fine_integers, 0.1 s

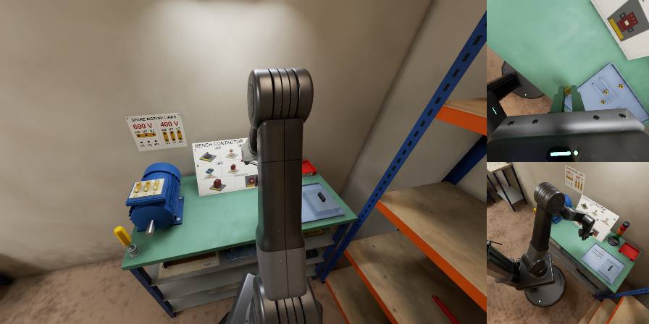R 476 164 153, 0 0 -100, 100 -6 0, 12. Base. Camera -88 34 739, 75 31 -59, 38 -93 0
47576,16407,15300,22805,21563,-44,1202,0,0,0

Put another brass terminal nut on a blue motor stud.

45221,21869,17742,18158,25595,-50,0,2,-15,0
